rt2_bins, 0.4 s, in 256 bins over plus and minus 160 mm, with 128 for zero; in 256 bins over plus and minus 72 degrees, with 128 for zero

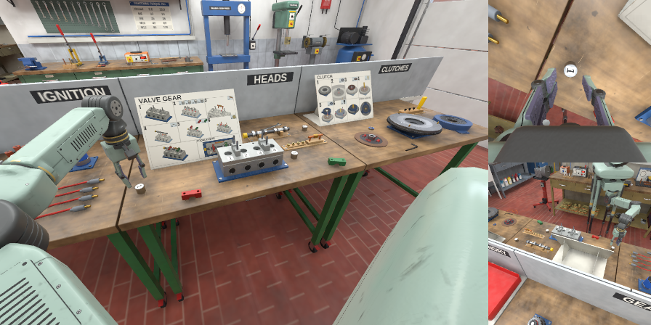R 847 -91 78, 0 0 -100, 13 -99 0, 46. Base. Head -41 36. Camera 222 -57 507, 61 -52 -59, -65 -76 0

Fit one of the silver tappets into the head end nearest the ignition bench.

0 131 127 102 128 128 128 158 128 128 128 128 128
